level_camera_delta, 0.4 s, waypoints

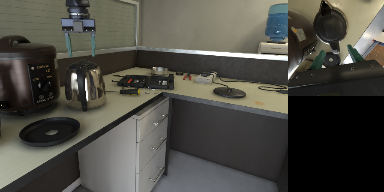R -230 79 733, 0 100 6, 98 -1 20, 72. Camera 310, 1 31 95, 100 -2 0

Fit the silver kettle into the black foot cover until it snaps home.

R498548480500501500500
